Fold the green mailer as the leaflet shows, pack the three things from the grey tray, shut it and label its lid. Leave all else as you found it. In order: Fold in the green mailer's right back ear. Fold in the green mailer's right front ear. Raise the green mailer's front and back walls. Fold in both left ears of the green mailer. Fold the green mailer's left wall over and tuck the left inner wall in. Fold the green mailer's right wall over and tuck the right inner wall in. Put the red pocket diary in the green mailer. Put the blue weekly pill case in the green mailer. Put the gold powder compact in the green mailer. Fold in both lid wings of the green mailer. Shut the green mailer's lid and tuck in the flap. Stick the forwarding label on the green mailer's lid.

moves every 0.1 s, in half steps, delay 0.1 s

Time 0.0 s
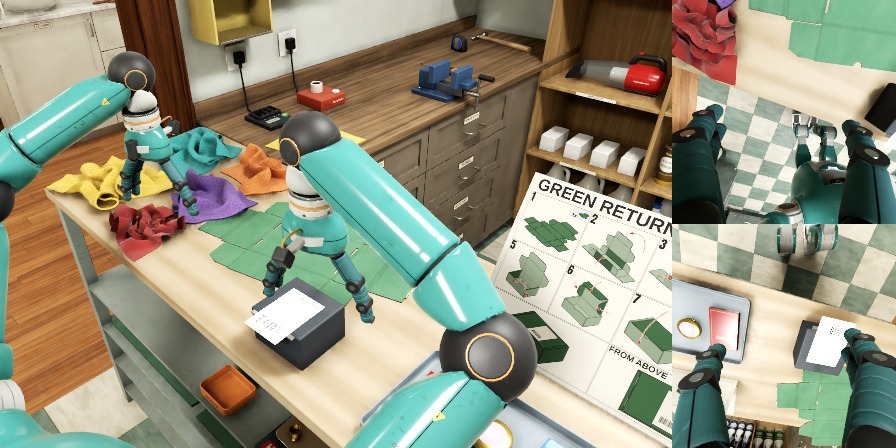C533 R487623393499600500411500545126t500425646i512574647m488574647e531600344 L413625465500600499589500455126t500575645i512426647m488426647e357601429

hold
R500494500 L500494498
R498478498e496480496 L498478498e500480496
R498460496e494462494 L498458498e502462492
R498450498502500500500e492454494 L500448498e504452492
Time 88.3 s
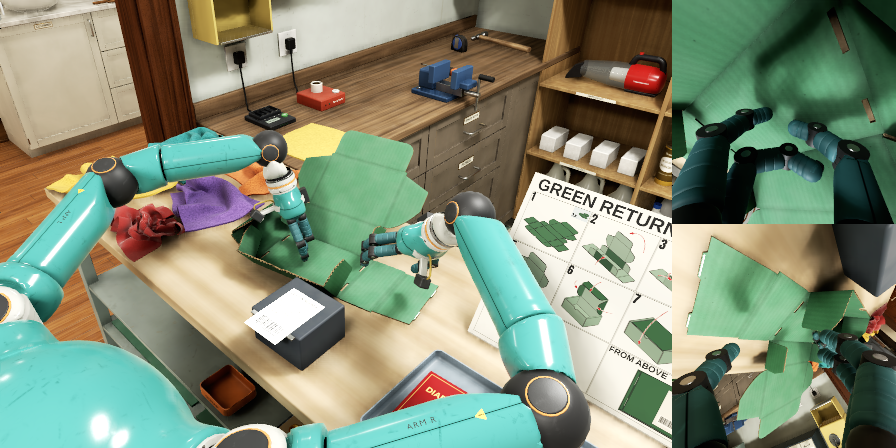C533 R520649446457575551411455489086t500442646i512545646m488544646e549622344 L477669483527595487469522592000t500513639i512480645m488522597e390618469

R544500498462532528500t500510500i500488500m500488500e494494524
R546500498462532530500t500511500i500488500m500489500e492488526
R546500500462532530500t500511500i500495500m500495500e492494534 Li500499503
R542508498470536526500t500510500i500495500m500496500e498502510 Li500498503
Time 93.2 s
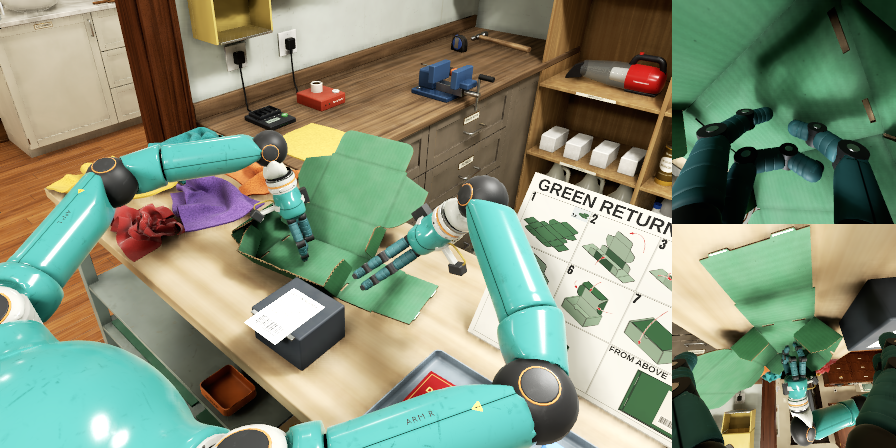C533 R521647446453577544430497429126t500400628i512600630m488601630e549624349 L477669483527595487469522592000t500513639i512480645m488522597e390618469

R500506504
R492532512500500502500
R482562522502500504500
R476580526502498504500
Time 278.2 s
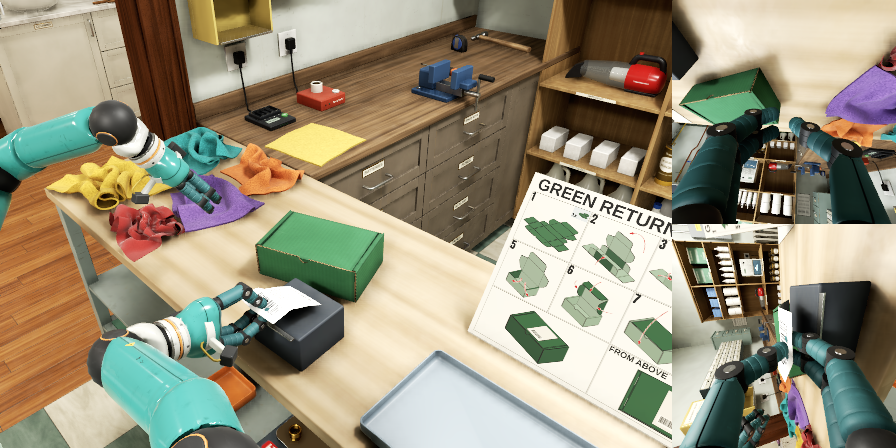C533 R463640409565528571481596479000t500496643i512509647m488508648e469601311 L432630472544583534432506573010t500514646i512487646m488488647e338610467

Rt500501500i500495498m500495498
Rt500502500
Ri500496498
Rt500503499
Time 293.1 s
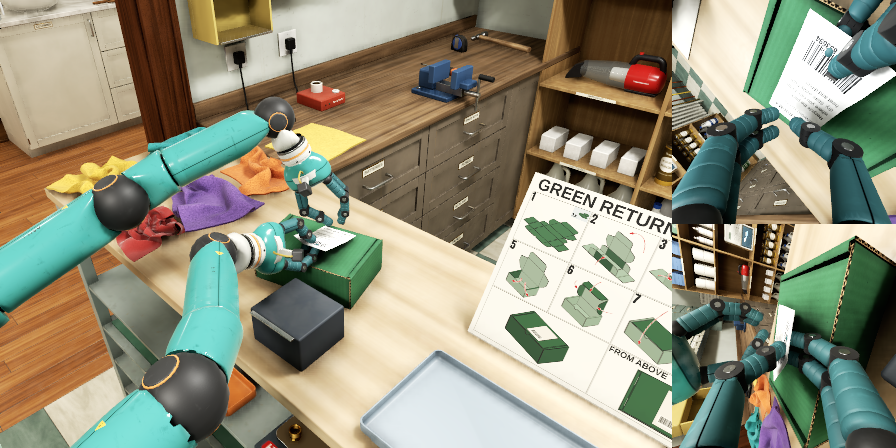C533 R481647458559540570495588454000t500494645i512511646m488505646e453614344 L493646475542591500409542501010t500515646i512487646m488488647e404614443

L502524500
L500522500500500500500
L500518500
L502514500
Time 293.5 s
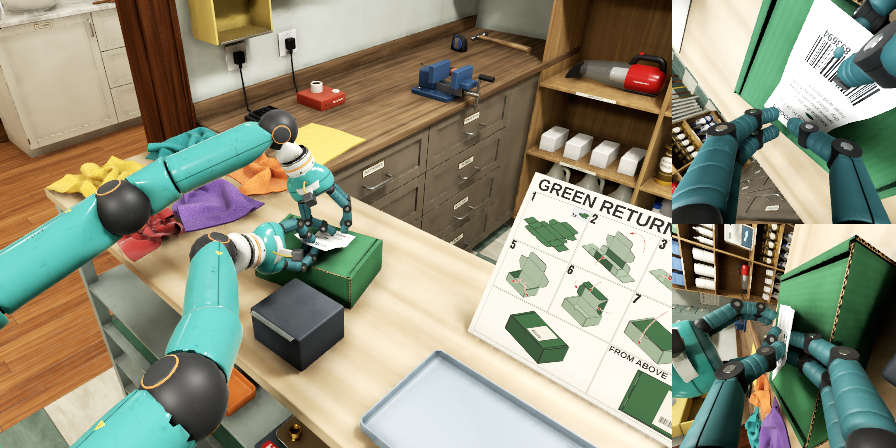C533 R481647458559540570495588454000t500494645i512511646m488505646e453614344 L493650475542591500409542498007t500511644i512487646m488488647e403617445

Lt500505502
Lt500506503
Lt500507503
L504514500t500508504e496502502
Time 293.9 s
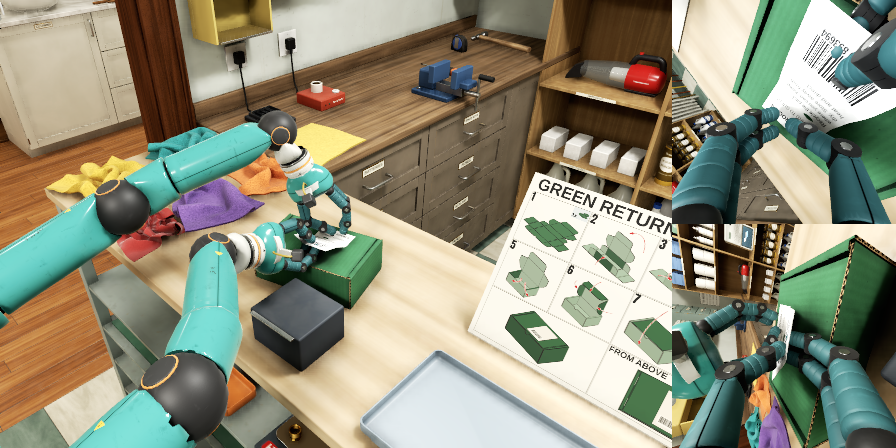C533 R481647458559540570495588454000t500494645i512511646m488505646e453614344 L493651475542591500409542498006t500510643i512487646m488488647e402617446

L504518500e498498502
Lt500509504e498504502
Lt500511505
Lt500512505
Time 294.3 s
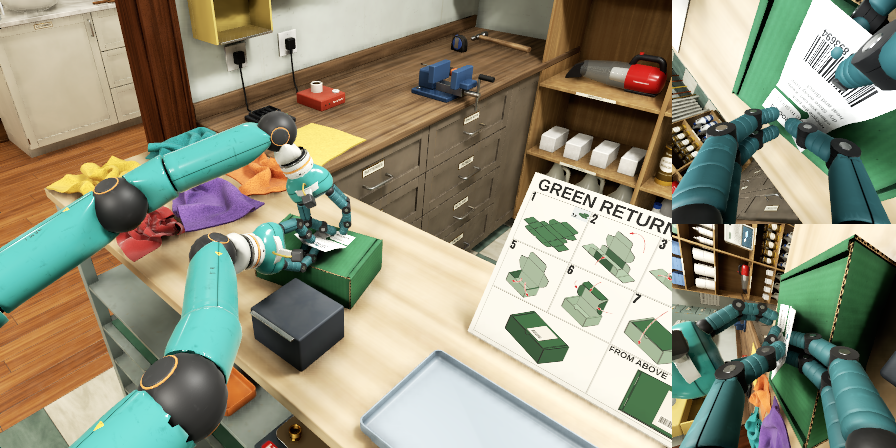C533 R481647458559540570495588454000t500494645i512511646m488505646e453614344 L493651475543590500410543498005t500509643i512487646m488488647e402616446

L504518502t500513505
Lt500513505
Lt500514505
Rt500497499i500500501m500499500 Lt500515505
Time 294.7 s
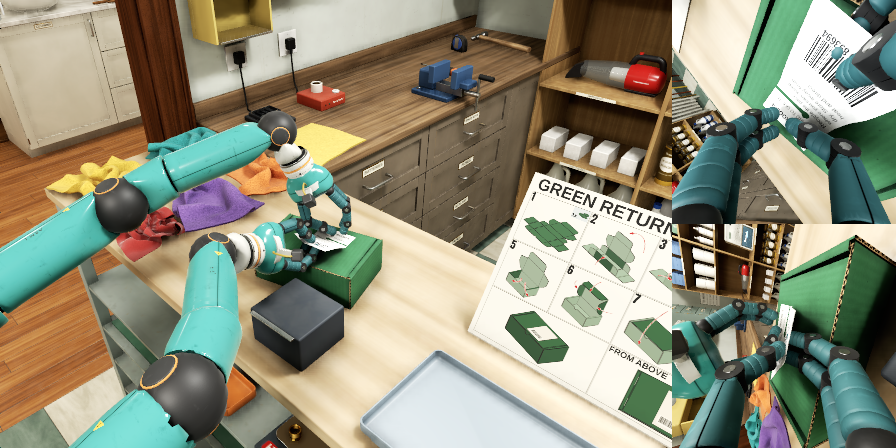C533 R481647458559540570495588454000t500494645i512511646m488505646e453614344 L493650475543590500410543498006t500510644i512487646m488488647e402616446

Ri500500501m500499500 Lt500516505
Rt500497499i500501500 Lt500516506
Rt500497499i500500499 Lt500517506
Rt500496499 Lt500517506
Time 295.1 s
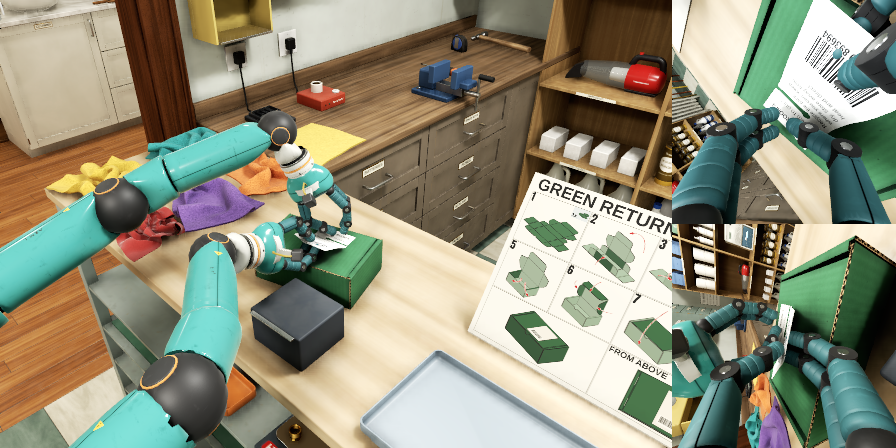C533 R481647458559540570495588454000t500491644i512511647m488505646e453614344 L493650475543590500410543498007t500511644i512487646m488488647e402616446

Rt500495501 Lt500518505
Rt500494501m500499499
Lt500519505
hold
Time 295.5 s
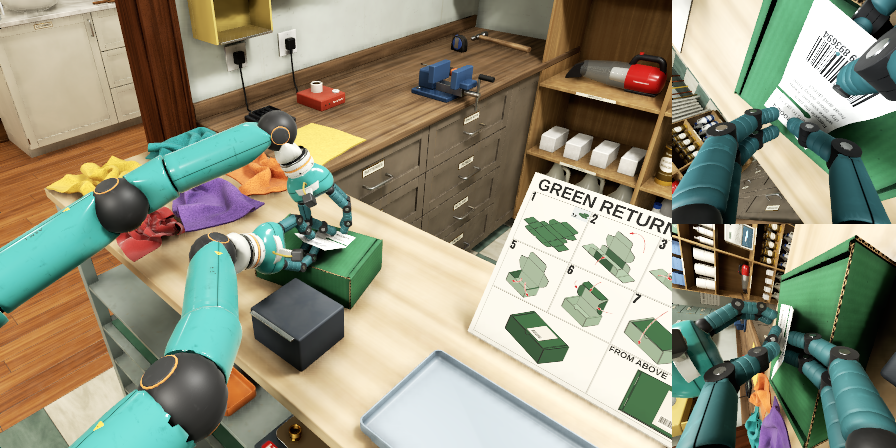C533 R481647458559540570495588454005t500486644i512511646m488505646e453614344 L493650475543590500410543498008t500512645i512487646m488488647e402616446

hold
Rt500494501
hold
hold
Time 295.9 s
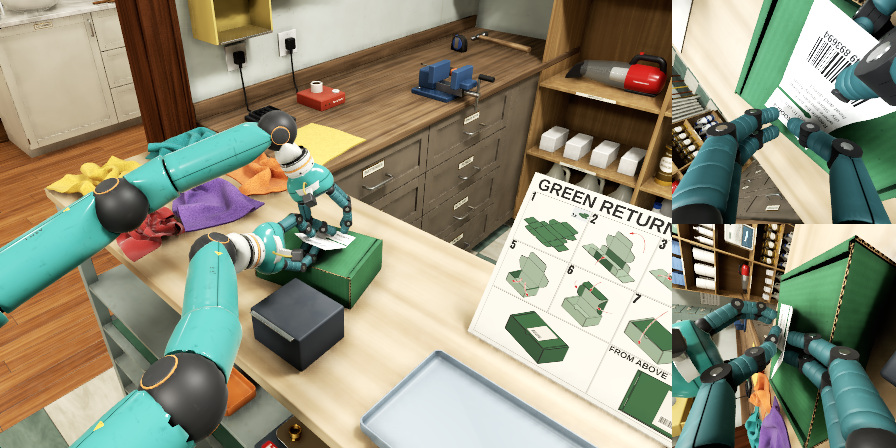C533 R481647458559540570495588454009t500482645i512511646m488505646e453614344 L493650475543590500410543498008t500512645i512487646m488488647e402616446

hold
hold
R502502502 Lt500519505
R504504502
hold
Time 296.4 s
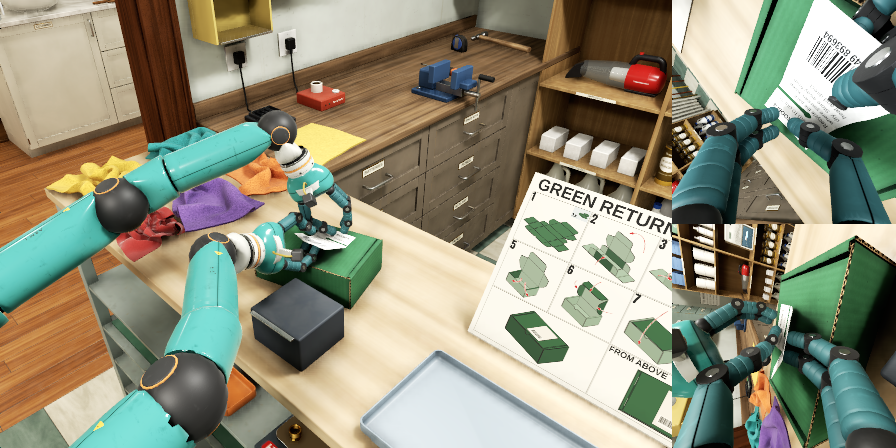C533 R481647458559540570495588454013t500478646i512511646m488505646e453614344 L493650475543590500410543498008t500512645i512487646m488488647e402616446

hold
R502502502
Rt500499500
Rt500498500
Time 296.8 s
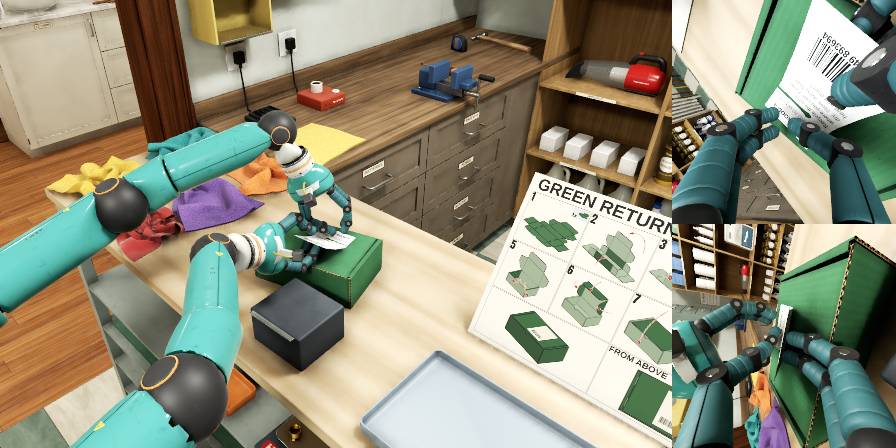C533 R481647458559540570495588454013t500478646i512511646m488505645e453614344 L493650475543590500410543498008t500513644i512487646m488488647e402616446

R500502498t500497500
R496502490
R494500486
R492500484t500499500
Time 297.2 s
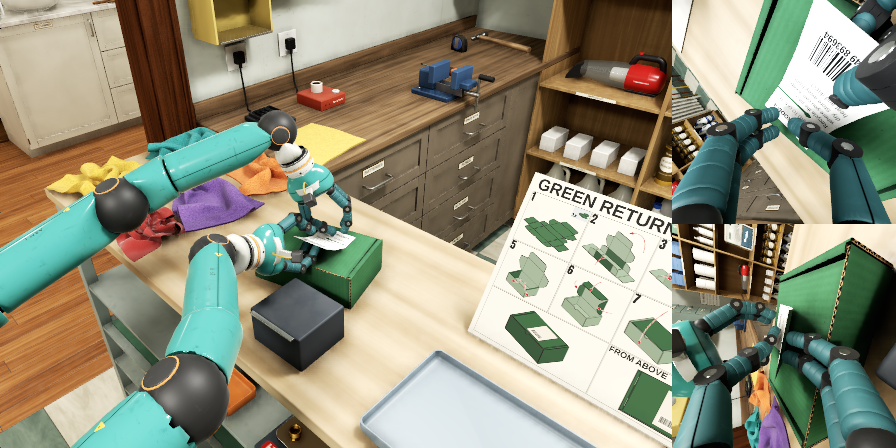C533 R481647457559540570495588454015t500475646i512511646m488505645e454614343 L493650475543590500410543498008t500513644i512487646m488488647e402616446

R492502484
R492504484
R496502488
hold
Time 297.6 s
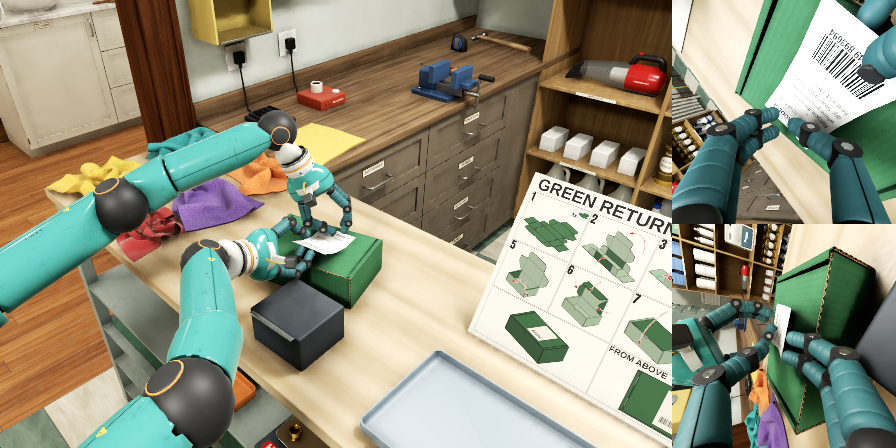C533 R478647453559540570495589454016t500475646i512511646m488505645e456612340 L493650475543590500410543498008t500513644i512487646m488488647e402616446

hold
hold
hold
hold
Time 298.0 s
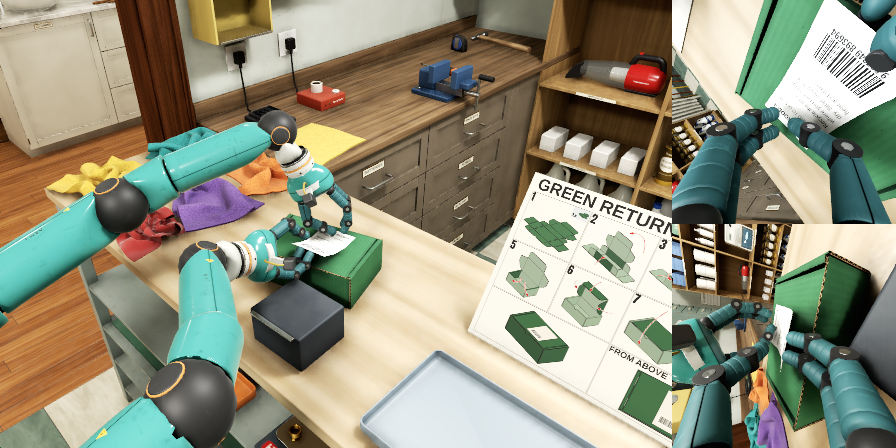C533 R478647453559540570495589454016t500475646i512511646m488505645e457612339 L493650475543590500410543498008t500513644i512487646m488488647e402616446

R500504502
hold
R502504502
hold
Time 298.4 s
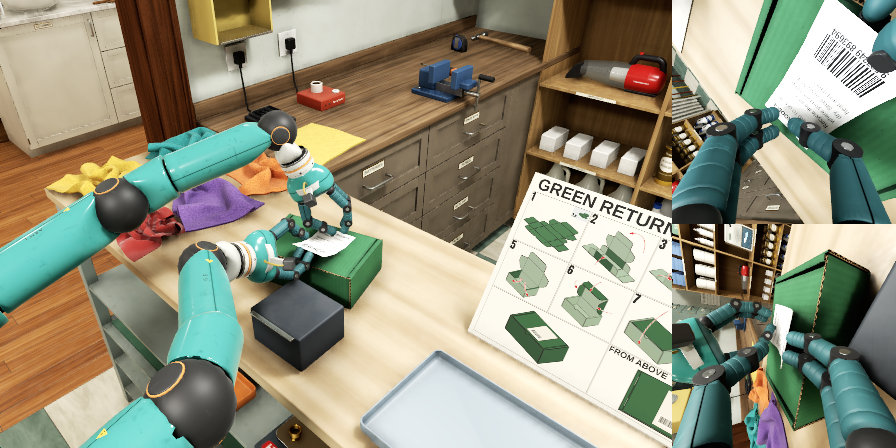C533 R478647453559540570495589454016t500475646i512511646m488505645e457612339 L493650475543590500410543498008t500513644i512487646m488488647e402616446

hold
R506484474498500504500t500503500i500510501m500516501e512474472 L502502504502500502500
R516468446496498510500t500495500i500519501m500523501 L506486506504498500500
R538462434496498516500t500491500i500520501m500524501 L512490512512496494500t500516504
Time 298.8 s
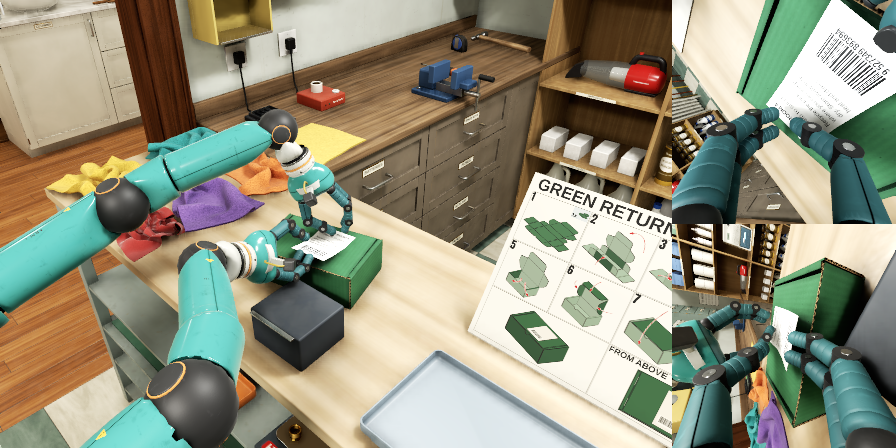C533 R479645449558542570493588453021t500476646i512515646m488512646e457610337 L494649475543590501410543498014t500518647i512487646m488488647e403616445

R554470440494498518500i500514500m500517501 L516506516518496490500t500508502
R564472444492496520500m500509500 L510524516t500501501
R568474446492496522500 L506536510506500498500t500499500
R570476446494496522500 L506536506t500499500
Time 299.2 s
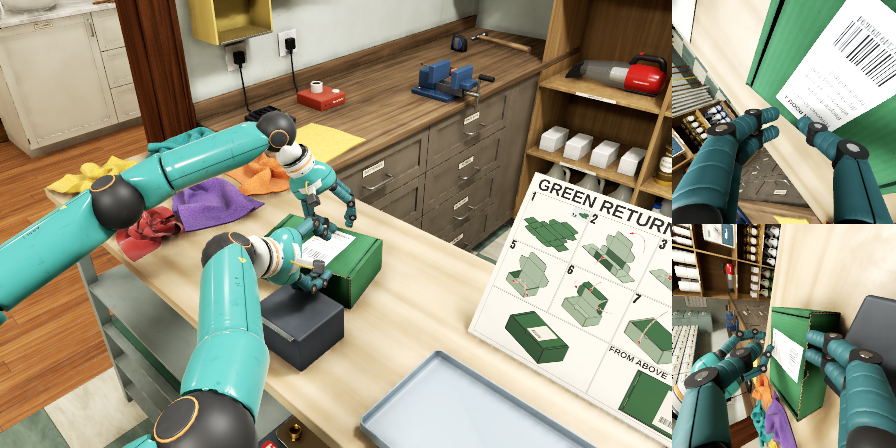C533 R490638436550552569483584449049t500466646i512532647m488532647e465604323 L496648477547588509412548500018t500522648i512487646m488488647e400615447

R570476448494496522500 L506528504t500500501
R570476446492496520500 L506506502t500503502
R564476450492496518500 L502486496500500500500t500504503
R538484468496498512500 L492484480t500504502
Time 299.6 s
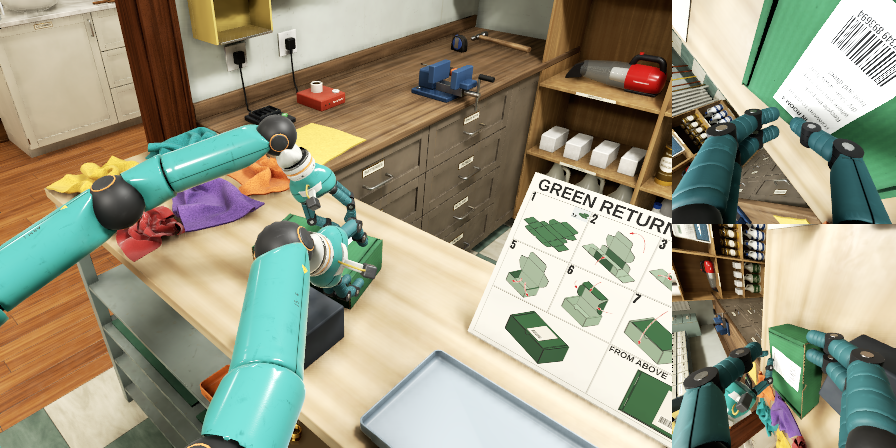C533 R504633424540562568472578445050t500466646i512533647m488533647e470604311 L496649477547588510412547500012t500516646i512487646m488488647e399616448

R512494488 L482490466t500499500
L478506466t500496498
L482518472t500496498
L492528484
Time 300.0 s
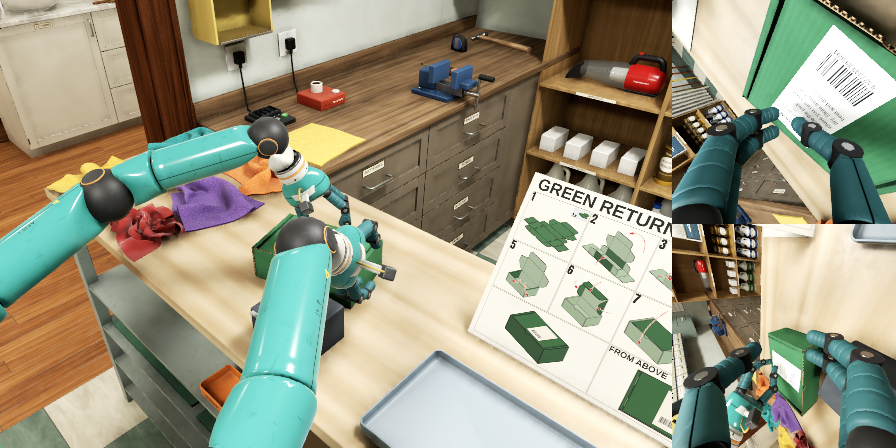C533 R507631421537564567469577444050t500466646i512533647m488533647e471605309 L493648471548587511412548500012t500516647i512487646m488488647e394615452

L498528494e490504508
Re496490502 L500522500
L502514498
L500494492t500506503
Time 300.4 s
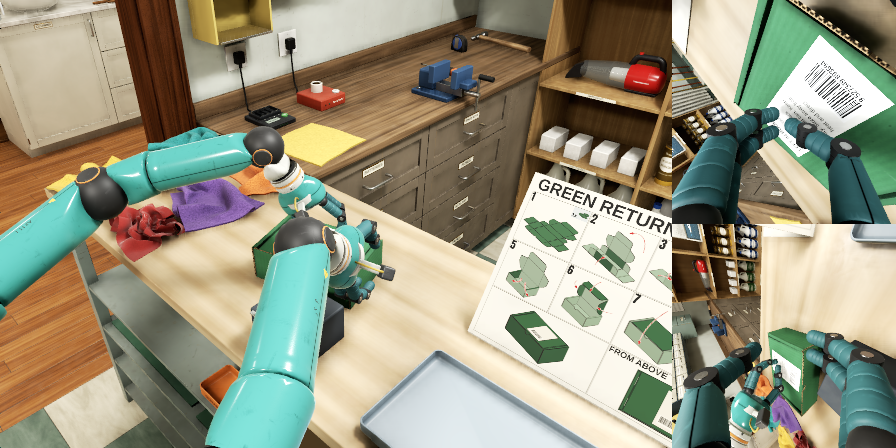C533 R507631421537564567469577444050t500466646i512533647m488533647e471604309 L491651469548587511412548500005t500509643i512487646m488488647e391616455

L496478484t500508503
L490486474t500508503
L484506470t500502501
L488524480t500499500
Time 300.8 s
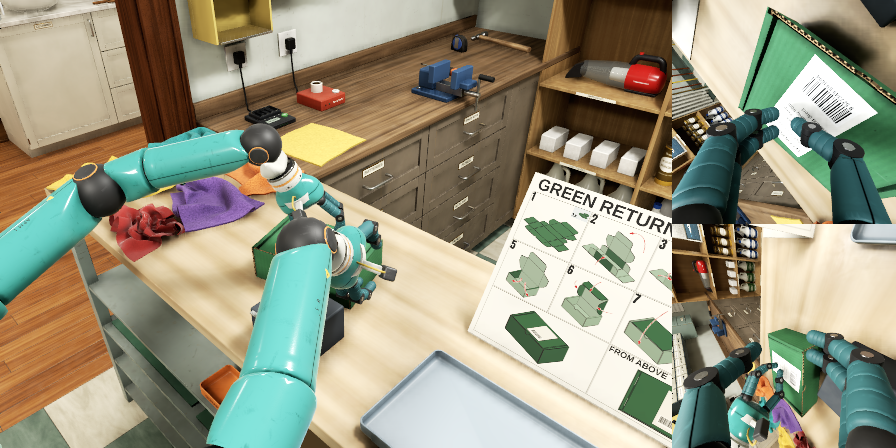C533 R507631421537564567469577444050t500466646i512533647m488533647e470604309 L490648465548587510412548500013t500517646i512487646m488488647e390614455

L496526494t500498499
L500524498
L502516498t500504502
R502502502 L502494494t500507503
